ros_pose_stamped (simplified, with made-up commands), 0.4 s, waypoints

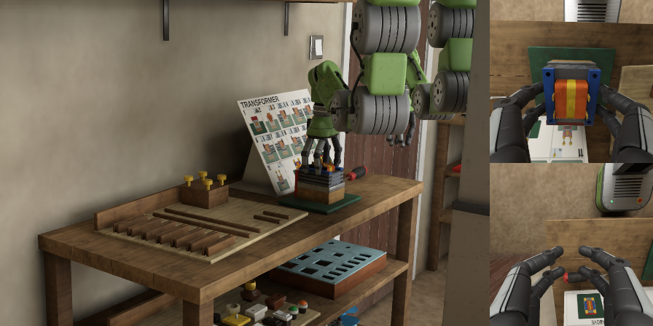R 332 -505 135, 0 0 -100, 0 100 0, 22, tips 18 -19 147, 18 19 147, -18 19 147, -18 -19 146. L 409 -157 99, 0 0 -100, 1 100 0, 74, tips 19 44 147, 18 -46 147, -18 -46 146, -18 44 146. Base. Camera -513 1476 536, 57 -79 -22, -81 -59 2
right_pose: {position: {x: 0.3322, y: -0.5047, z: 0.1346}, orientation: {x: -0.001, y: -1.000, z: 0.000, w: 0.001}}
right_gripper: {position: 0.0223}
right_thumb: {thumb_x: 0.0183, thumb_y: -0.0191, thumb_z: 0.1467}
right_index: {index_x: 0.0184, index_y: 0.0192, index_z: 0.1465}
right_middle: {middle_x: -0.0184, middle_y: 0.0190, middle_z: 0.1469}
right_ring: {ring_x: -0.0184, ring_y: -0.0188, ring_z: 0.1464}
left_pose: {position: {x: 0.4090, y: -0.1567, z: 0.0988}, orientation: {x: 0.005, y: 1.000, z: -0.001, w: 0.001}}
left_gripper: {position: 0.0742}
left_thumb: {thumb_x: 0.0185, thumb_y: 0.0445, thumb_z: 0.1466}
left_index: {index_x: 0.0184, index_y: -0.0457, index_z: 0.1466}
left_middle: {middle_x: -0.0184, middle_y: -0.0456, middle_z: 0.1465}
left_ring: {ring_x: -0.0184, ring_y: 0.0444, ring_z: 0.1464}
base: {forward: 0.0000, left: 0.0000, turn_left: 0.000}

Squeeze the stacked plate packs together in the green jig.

right_pose: {position: {x: 0.3323, y: -0.5046, z: 0.1346}, orientation: {x: -0.001, y: -1.000, z: 0.000, w: 0.001}}
right_gripper: {position: 0.0226}
right_thumb: {thumb_x: 0.0183, thumb_y: -0.0199, thumb_z: 0.1463}
right_index: {index_x: 0.0184, index_y: 0.0195, index_z: 0.1466}
right_middle: {middle_x: -0.0184, middle_y: 0.0191, middle_z: 0.1466}
right_ring: {ring_x: -0.0184, ring_y: -0.0189, ring_z: 0.1470}
left_pose: {position: {x: 0.4090, y: -0.1563, z: 0.0990}, orientation: {x: 0.005, y: 1.000, z: -0.002, w: 0.001}}
left_gripper: {position: 0.0848}
left_thumb: {thumb_x: 0.0185, thumb_y: 0.0507, thumb_z: 0.1465}
left_index: {index_x: 0.0184, index_y: -0.0528, index_z: 0.1466}
left_middle: {middle_x: -0.0184, middle_y: -0.0528, middle_z: 0.1464}
left_ring: {ring_x: -0.0184, ring_y: 0.0507, ring_z: 0.1463}
base: {forward: 0.0000, left: -0.0002, turn_left: 0.000}
